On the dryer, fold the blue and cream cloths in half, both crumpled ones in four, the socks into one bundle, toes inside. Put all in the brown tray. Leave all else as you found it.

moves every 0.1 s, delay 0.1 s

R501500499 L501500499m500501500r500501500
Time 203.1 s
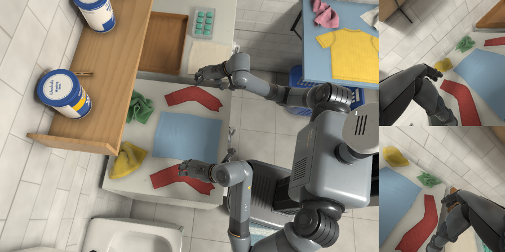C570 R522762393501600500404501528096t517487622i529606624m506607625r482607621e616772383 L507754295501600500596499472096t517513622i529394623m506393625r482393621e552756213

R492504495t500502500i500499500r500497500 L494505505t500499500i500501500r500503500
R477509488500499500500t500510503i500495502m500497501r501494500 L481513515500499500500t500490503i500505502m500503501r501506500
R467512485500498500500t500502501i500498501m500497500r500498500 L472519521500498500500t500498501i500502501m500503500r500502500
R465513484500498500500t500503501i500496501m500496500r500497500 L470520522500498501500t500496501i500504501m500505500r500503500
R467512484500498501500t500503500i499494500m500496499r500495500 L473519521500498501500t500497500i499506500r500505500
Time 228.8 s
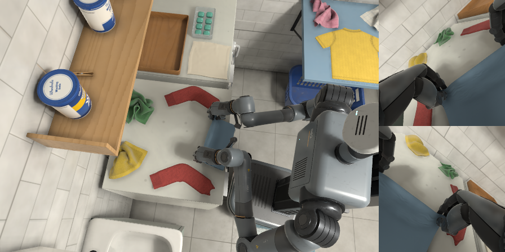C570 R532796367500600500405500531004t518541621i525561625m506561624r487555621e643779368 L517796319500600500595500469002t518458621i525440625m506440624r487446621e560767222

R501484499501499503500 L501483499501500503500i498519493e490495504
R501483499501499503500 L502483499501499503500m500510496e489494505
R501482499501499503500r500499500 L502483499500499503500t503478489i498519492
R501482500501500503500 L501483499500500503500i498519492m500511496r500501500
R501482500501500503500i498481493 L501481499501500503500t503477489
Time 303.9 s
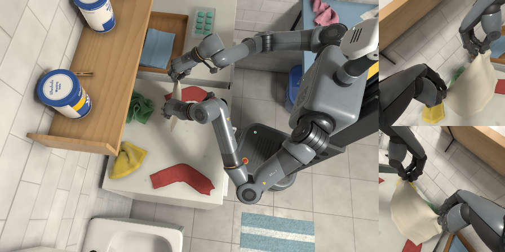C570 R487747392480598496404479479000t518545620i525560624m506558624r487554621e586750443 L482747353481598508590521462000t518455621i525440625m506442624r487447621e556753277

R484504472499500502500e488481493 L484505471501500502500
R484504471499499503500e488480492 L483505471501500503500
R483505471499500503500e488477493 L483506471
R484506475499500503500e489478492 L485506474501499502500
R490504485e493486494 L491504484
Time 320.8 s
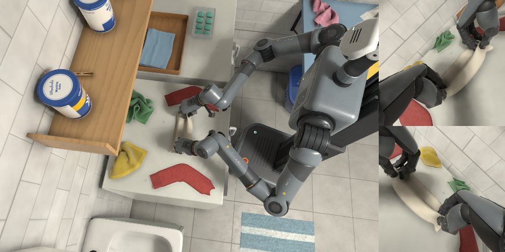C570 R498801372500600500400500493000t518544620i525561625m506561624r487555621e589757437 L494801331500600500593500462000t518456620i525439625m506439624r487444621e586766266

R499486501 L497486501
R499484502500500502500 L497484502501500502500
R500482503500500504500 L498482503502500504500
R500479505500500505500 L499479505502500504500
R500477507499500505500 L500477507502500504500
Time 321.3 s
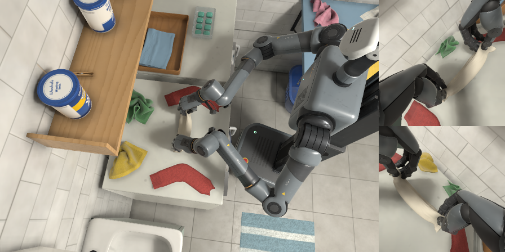C570 R498792373496600500400496493000t518544620i525561625m506561624r487555621e588755439 L492791332497600502593504463000t518456621i525439625m506439624r487445621e584765265

R500477508499500505500 L500477509501500505500
R500478510500500504500t502520491 L500478510501500505500e494496499
R500479511500500504500m500490496 L500479511502500504500
R499480513500500505500r500499500 L500481512502500504500
R500485514500500505500m500489496e504495514 L500485513502500504500i499518493
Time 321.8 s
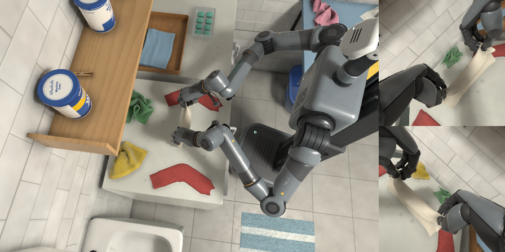C570 R497779378488599499401488493000t518544620i525561625m506561625r487555621e589753445 L492779337489599505592512463000t518455621i525439625m506439625r487445621e581763265

R500490515500500504500t502520490 L501489514502500504500m500510496
R500494516500500503500i498481492 L500493516501500504500t503479490
R500496519500501503500r500499500 L500497519501501503500
R500497524500502503500m500489495 L500498523501502503500
R501498528500501503500 L501498527502501503500r500501500
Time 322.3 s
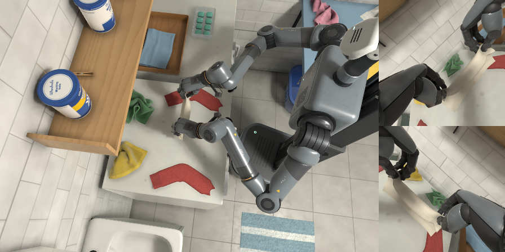C570 R497774387481598499402481494000t518544620i525561625m506561625r487554621e592752452 L492774346482598507591519462000t518455621i525439625m506439625r487445621e578765269

R502498532500501503500 L502498532502501503500
R502498535500502503500 L502498535501501502500
R502498538499502503500 L501499538501501502500
R502499540500501503500e519497523 L501499539501501503500
R502499541500501503500e520495523 L502499541501502503500
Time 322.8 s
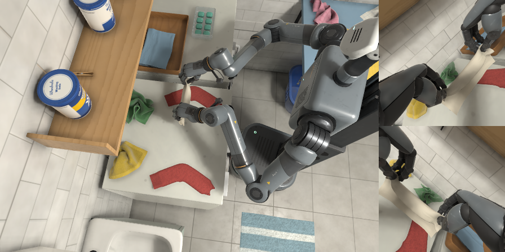C570 R498772405475597499403475497000t518545620i525561625m506561625r487553621e601753462 L492772365478597510589524461000t518455621i525438625m506439625r487446621e570768279

R502499542500501503500e520495521 L502499542502502503500
R501499542500502503500 L501499542502501503500
R500499542500502503500 L500500541501501503500
R500500541500501503500 L499500540501501503500
R499500540500501503500 L499501538502501503500
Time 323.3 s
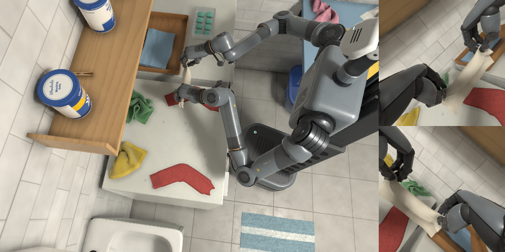C570 R498771428470595500405470499000t518545620i525561625m506561625r487553621e612751473 L493771387473595512587530460000t518455621i525438625m506439625r487446621e561771294

R498500537500502503500 L498501536502502502500e489498525
R497500535500502503500 L497501534502502502500e489496523
R496501532500502503500 L495501531502501503500
R495501531500502503500 L494501530502501504500
R494501531501501504500 L494501530502501503500
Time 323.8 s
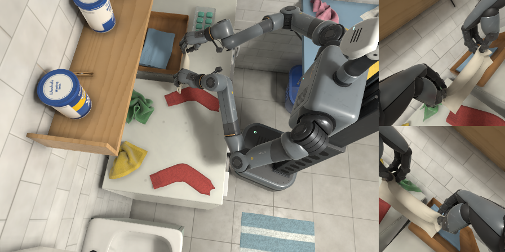C570 R496771447465594501406465502000t518545620i525561625m506561625r487553621e620749478 L491771406468594516584535459000t518455621i525438625m506439625r487446621e556770308

R493501530501501504500 L493502529502501503500
R492501529500502504500 L492501528502502503500
R491501529500502504500 L491501528502502504500
R491501529500502504500 L489502528502501504500m500511495
R490501529500501504500 L488502528502501503500
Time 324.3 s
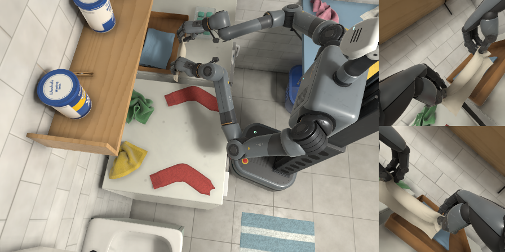C570 R492771463458591502409458504000t518545620i525561625m506561625r487553621e622748479 L486771423463591519581542458000t518454621i525438625m506439625r487446621e553768321

R489501529500501503500 L488502527502501503500
R488501528501502503500 L487501526502501503500
R487501527501502504500 L486502526502501503500e494488520
R486502528500502504500 L486502526502501504500
R486503527500502504500 L485503525502502504500e494486520
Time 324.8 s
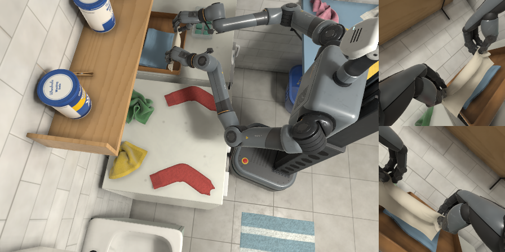C570 R485772479453588504412453506000t518545620i525561625m506561625r487553621e619746479 L479771438459588523578547458000t518454620i525438625m506439625r487446621e550763333

R485502527500502504500 L484503525502502503500e490480518
R484503526501502504500 L483503524502501503500e492479520
R485502523501501504500 L483502521502501503500i498520492
R491502514 L489502512
R497500506500501501500
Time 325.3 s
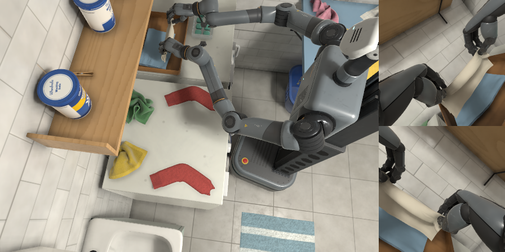C570 R476773492448585505415447508000t518545620i525561625m506561625r487553621e612743477 L471772451454585526574553457000t518454620i525438625m506439625r487446621e547754345

hold
hold
hold
hold
hold
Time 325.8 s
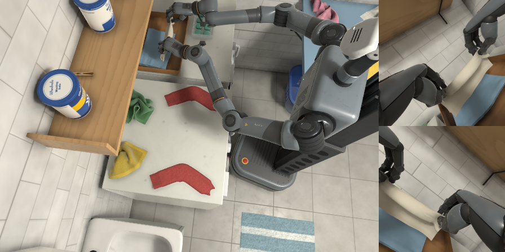C570 R476772492447585505416447509000t518545620i525561625m506561625r487553621e611743476 L471772452454585527573553458000t518454620i525438625m506439625r487446621e548753346

hold
L500501499
Re501499504 Le498504500
Re501501505 Le497507500
R501500500e501504504 L499500499e497508499
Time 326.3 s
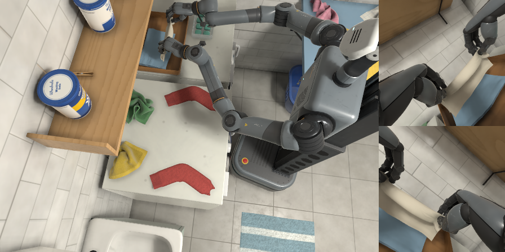C570 R476773492447585505416447509000t517545620i525561625m506561625r487553621e611743477 L471772452454585527574553458000t518454620i525438625m506439625r487446621e547754346

Re501506504 Le497508500
Re501507504 Le496511500
Re500508505 Le496512500
Re500508504 Le496512500
Re500508504 L500500500e496512501
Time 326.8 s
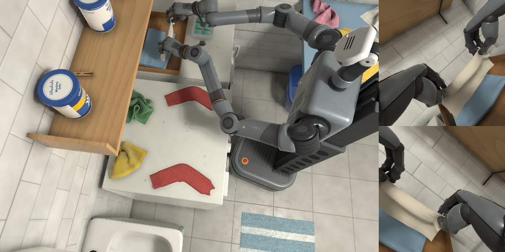C570 R476773492447585505416447509000t517545620i525561625m506561625r487553621e611747479 L471772452454585527574553457000t518454620i525438625m506439625r487446621e546759346

Re500508504 Le496512501
Re500509504 Le496512501
Re499509503 Le496512501
Re499509503 Le496512502
R500500500e499509503 Le496512502
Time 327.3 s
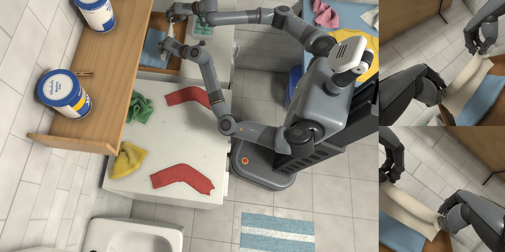C570 R476772493447585505416447509000t517545620i525561625m506561625r487553621e611752481 L471772452455585526574553457000t518454620i525438625m506439625r487446621e544766346

Re499510502 Le496512502
Re499510502 Le496511502
Re499508502 Le497510502
R500501500e499506501 L499501499e498507502
Re499504501 Le498505501
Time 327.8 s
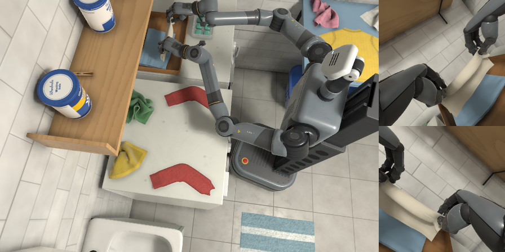C570 R476772493447585506416447509000t517545620i525561625m506561625r487553621e611757482 L471772452455585526574553457000t518454620i525438625m506439625r487446621e542772347

hold
hold
hold
hold
hold
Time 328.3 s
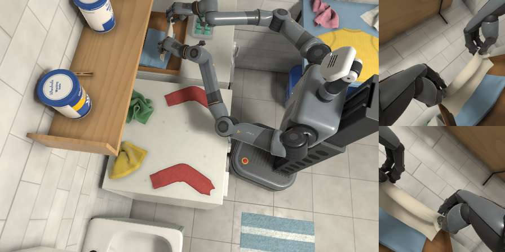C570 R476772493447585506416447509000t517545620i525561625m506561625r487553621e611758482 L471772452455585526574553457000t518454620i525438625m506439625r487446621e542774348

hold
hold
hold
R501501500
R498502501 L497502500
R488504502 L488504502501500501500
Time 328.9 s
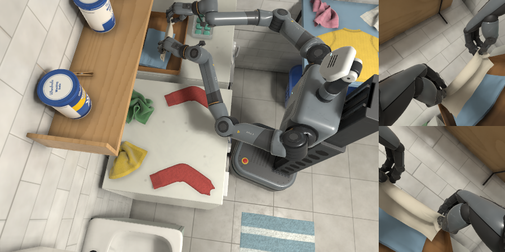C570 R476772492447585506416447509000t517545620i525561625m506561625r487553621e611759482 L471772452455585526574553457000t518454620i525438625m506439625r487446621e542774348

R478506503500500501500 L479506503
R475507504 L475507503
R477507504500500502500 L476507502501500501500
R480507504 L480507502501500502500
R483508504 L482508502
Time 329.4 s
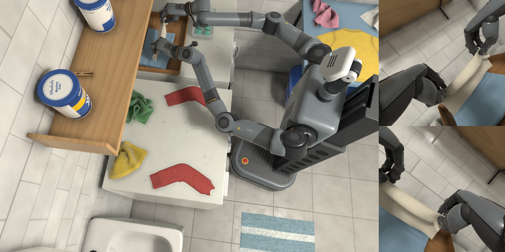C570 R466775494446584505416446508000t517545620i525561625m506561625r487553621e601757476 L461775453454584527573554458000t518454620i525438625m506439625r487446621e542770352

R485508504501501502500 L484508502
R486509503 L486508502501500501500
R489509503 L488508501501499502500
R492508502500500501500 L491509500
R495508501500500502500 L494509500500500501500
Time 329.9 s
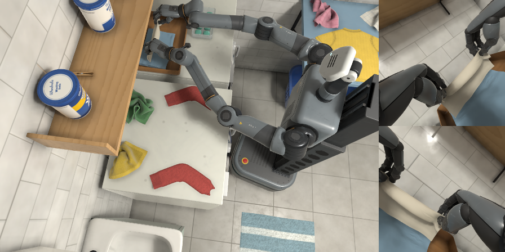C570 R458779495445583506417444508000t518545620i525561625m506561625r487553621e590755467 L452779455452583528572556459000t518454620i525438625m506439625r487446621e544766357

R497509502 L497509500
R499510502 L499510500501500501500
R501510500 L501511499
R503511500 L502512498
R504511501 L503511499
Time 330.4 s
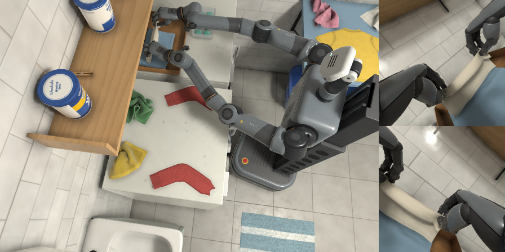C570 R456784496443582505418443508000t518545620i525561625m506561625r487553621e588756463 L451784455451582529571557459000t518454620i525438625m506439625r487446621e545767359

R504511500 L503511499
R504511500 L503511499499500500500
R505510500500500499500 L504510498
R505509500 L505510498499500499500
R506509499500500498500 L505509498499500498500
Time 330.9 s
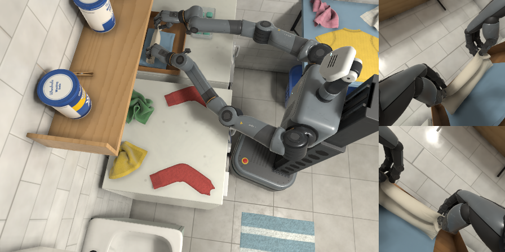C570 R458789495444582506418443508000t518545620i525561625m506561625r487553621e590760465 L453789455451582528571557459000t518454620i525438625m506439625r487446621e546770358

R507509500 L506509499499500498500
R508508500500500498500 L507509498499500498500
R509509499500500498500 L507509498
R509507499500500498500 L508508498499500498500
R510508499499500498500 L509508498
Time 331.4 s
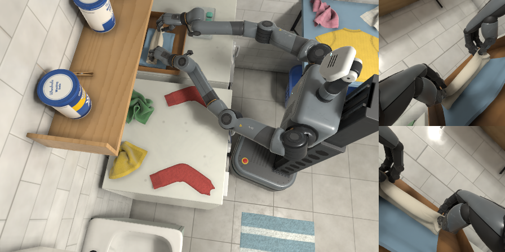C570 R461793495446584506416446508000t518545620i525561625m506561625r487553621e594763468 L456793454453584527573554458000t518454620i525438625m506439625r487446621e546773355

R511507499499500498500 L510508498499500498500
R512508499500500498500 L511508498
R512507499500500498500 L511507498499499498500e498506492
R511507499500500498500 L510506498
R507504499 L505504498499500499500
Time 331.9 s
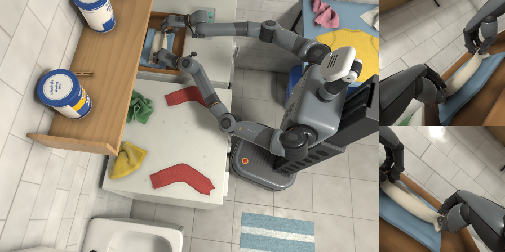C570 R467797494449586505414449509000t518545620i525561625m506561625r487553621e600767472 L462797453456586526575551457000t518454620i525438625m506439625r487446621e546777352

R503501500
L500501500
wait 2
Rt502517492i499482493 Lt502482491i499518493m500510495
R501500500500500499500t502514494i499484494m500490496 Lt502486494i499516495m500509497
Rt501508497i499487496m500493497r500502500 L500500499500500499500t501492497i499513496m500507497r500499500
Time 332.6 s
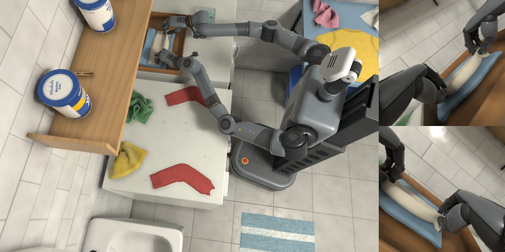C570 R469798494450587505414450508000t517545620i525561625m506561625r487553621e602768474 L463798453457587525575550457000t518454620i525438625m506439625r487446621e546778351

Rt500497501i500495498m500497498r499506500 L500500500499500499500t500504501i500506498m500503498r500495500
R501500501499500499500t499487503i500501499m500502499r499507499 L500500500t499514502i500499499m500498499r499492500
R501499501i500500499m500500499r499506500 L501500500t499512502i500501499m500500499r500495500
R501499500500500499500t499485502i501506500m500506500r499508500 L501499499500500499500t499515502i501494500m500494500r499493500
R501499498t500493501i500503501m500503500r500504500 L502499500t499506501i500497500m500497500r500497500
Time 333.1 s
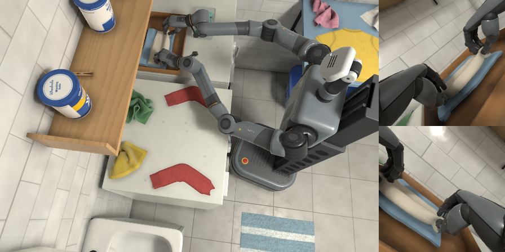C570 R469798494452587505413452509010t517535623i525561624m506561624r486560620e601767474 L463798453458587524576549456010t517465623i525439624m506439624r486439621e545778352

Rt500493500i501506500m500506500r499507500 Lt500507500i501494500m500493500r499493500
R501499499500500499500t500499500i500502500m500502500r500503500 L501499500t500501500i500498500m500498500r500497500
R501499499t500495500i501506500m500506500r499506500 L501499500499500499500t500505500i501494500m500494500r499493500
R501498499 L501498500t500504500
R502495499 L502495500
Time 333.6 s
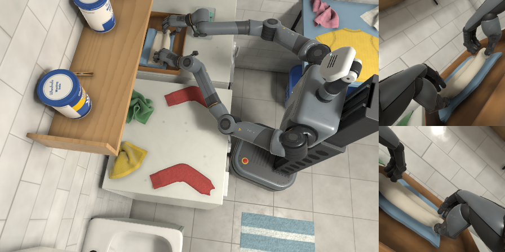C570 R470797494453588505412453509025t517526624i525567624m506567624r486568621e602766474 L464797453459588524576547456025t517474624i525433624m506432624r486432621e545777351

R503492500 L503491500r500499500
R504488500e504490507 L504487500
R504484499e505490507 L504484499
R505484499 L505484499
R506487498499501499500 L505487498
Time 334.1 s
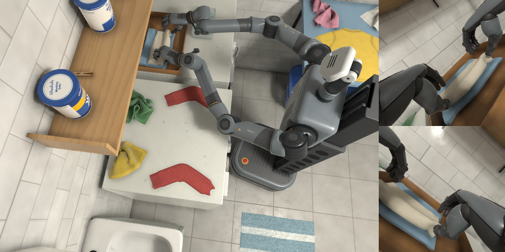C570 R471791494453588505412453509032t517523624i526571625m506571624r485571621e604763477 L466791453459588523576547456032t517477623i526429624m506429624r485428621e544776351

R507490497499504497500 L506489497499500498500
R508492496498508495500 L507492494498501495500e493493494
R509493494498510494500 L509493489497501495500
R511494493498510494500 L510494484496501495500
R514495492498510494500 L511495480496501494500
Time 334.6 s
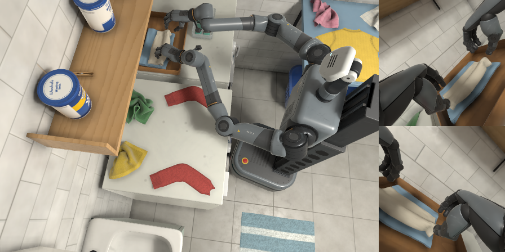C570 R475785492459591507411459519032t517523624i526571625m506571624r485571621e606762479 L470785450464591521578542454032t517477623i526429624m506429624r485428621e542775348

R517495492498510494500 L512494477497501494500
R519495490498510494500 L514495472497501495500
R520495488498510494500 L515495469497501495500
R522496487498510494500 L517497465496501494500
R523498487498510493500 L518498463496501494500
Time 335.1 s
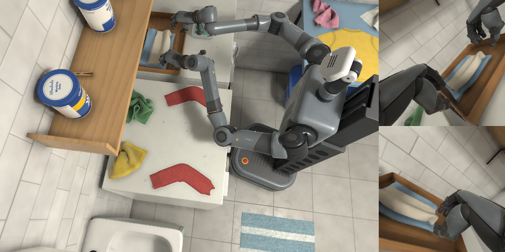C570 R485782488471595511413469538032t517523624i526571625m506571624r485571621e610762481 L477782436473595516581531450032t517477623i526429624m506429624r485428621e540779337

R524500486497510493500 L519499460497501494500e499509469
R524500487498509494500 L518499462497501495500
R515500491499506496500 L511500475
L504501491499500498500
R500502500
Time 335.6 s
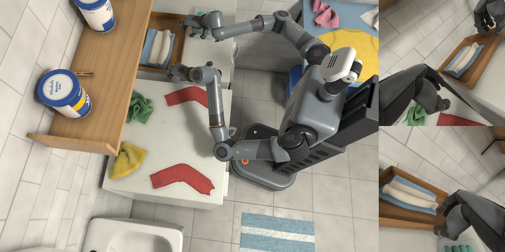C570 R497781481482598512418478553032t517523624i526571625m506571624r485571621e613762483 L486781417481598512582522447032t517477623i526429624m506429624r485428621e540784323

hold
hold
hold
hold
hold
